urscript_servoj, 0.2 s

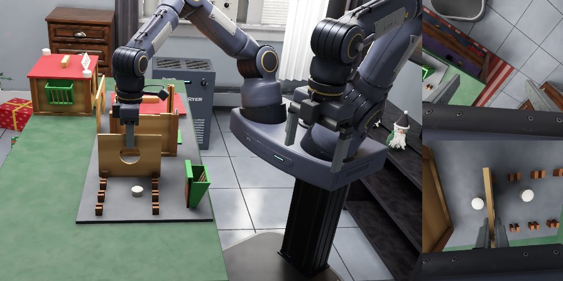R joints 1 50 20 74 -36 64 59, 578 -124 114, 3 5 -100, 49 87 6, 6. L joints 5 9 -4 92 -20 77 -4, 419 343 274, 0 0 -100, 0 100 0, 110. Torso joints 527. Base. Camera 1052 793 660, -57 -69 -45, -80 60 8
servoj([0.0244, 0.8783, 0.3433, 1.2948, -0.6322, 1.1195, 1.0274]) # right
rq_move(242) # right
servoj([0.0839, 0.1613, -0.0658, 1.6042, -0.3453, 1.3364, -0.0747]) # left
rq_move(0) # left
set_torso([0.527])
set_base([0.000, 0.000, 0.0000])

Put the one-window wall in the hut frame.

servoj([0.0101, 0.8438, 0.3508, 1.2729, -0.6118, 1.1748, 1.0157]) # right
rq_move(255) # right
set_base([0.000, 0.000, -0.0001])
